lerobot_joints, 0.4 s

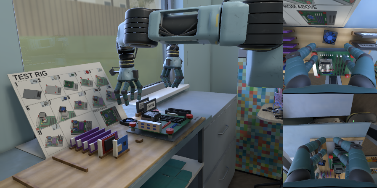R joints 99 50 -103 95 -80 77 45, 506 -206 135, 0 13 -99, -100 2 0, 17, tips 19 -17 131, 19 16 132, -19 17 131, -19 -17 131. L joints 94 12 -102 62 -81 82 -41, 565 59 117, -1 0 -100, 1 -100 0, 68, tips 18 42 131, 19 -42 131, -19 -41 130, -19 42 131. Torso joints 678. Base. Camera -5 783 342, 56 -80 -22, -82 -56 -5
{"right_j1.pos": 98.7, "right_j2.pos": 49.6, "right_j3.pos": -103.3, "right_j4.pos": 95.3, "right_j5.pos": -79.6, "right_j6.pos": 77.4, "right_j7.pos": 45.1, "right_grip.pos": 15, "right_thumb_x.pos": 18.5, "right_thumb_y.pos": -17.0, "right_thumb_z.pos": 130.6, "right_index_x.pos": 18.6, "right_index_y.pos": 16.4, "right_index_z.pos": 131.6, "right_middle_x.pos": -18.6, "right_middle_y.pos": 17.2, "right_middle_z.pos": 131.2, "right_ring_x.pos": -18.6, "right_ring_y.pos": -17.0, "right_ring_z.pos": 131.3, "left_j1.pos": 93.6, "left_j2.pos": 12.0, "left_j3.pos": -102.1, "left_j4.pos": 61.5, "left_j5.pos": -81.1, "left_j6.pos": 82.2, "left_j7.pos": -40.7, "left_grip.pos": 61, "left_thumb_x.pos": 18.2, "left_thumb_y.pos": 42.3, "left_thumb_z.pos": 130.7, "left_index_x.pos": 18.6, "left_index_y.pos": -42.1, "left_index_z.pos": 130.7, "left_middle_x.pos": -18.6, "left_middle_y.pos": -41.2, "left_middle_z.pos": 130.5, "left_ring_x.pos": -18.6, "left_ring_y.pos": 41.8, "left_ring_z.pos": 130.8, "t1.pos": 678.4, "forward.pos": 0.0, "left.pos": 0.0, "turn_left.pos": 0.0}

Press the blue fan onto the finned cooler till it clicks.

{"right_j1.pos": 98.7, "right_j2.pos": 49.7, "right_j3.pos": -103.3, "right_j4.pos": 95.3, "right_j5.pos": -79.6, "right_j6.pos": 77.4, "right_j7.pos": 45.1, "right_grip.pos": 15, "right_thumb_x.pos": 18.4, "right_thumb_y.pos": -16.4, "right_thumb_z.pos": 131.5, "right_index_x.pos": 18.6, "right_index_y.pos": 16.0, "right_index_z.pos": 130.9, "right_middle_x.pos": -18.6, "right_middle_y.pos": 17.6, "right_middle_z.pos": 131.3, "right_ring_x.pos": -18.6, "right_ring_y.pos": -17.0, "right_ring_z.pos": 131.3, "left_j1.pos": 86.9, "left_j2.pos": 7.8, "left_j3.pos": -103.6, "left_j4.pos": 52.7, "left_j5.pos": -83.8, "left_j6.pos": 77.0, "left_j7.pos": -55.3, "left_grip.pos": 62, "left_thumb_x.pos": 18.2, "left_thumb_y.pos": 42.5, "left_thumb_z.pos": 130.7, "left_index_x.pos": 18.6, "left_index_y.pos": -42.5, "left_index_z.pos": 130.7, "left_middle_x.pos": -18.6, "left_middle_y.pos": -41.6, "left_middle_z.pos": 130.4, "left_ring_x.pos": -18.6, "left_ring_y.pos": 42.5, "left_ring_z.pos": 130.8, "t1.pos": 678.4, "forward.pos": 0.0, "left.pos": 0.1, "turn_left.pos": 0.0}
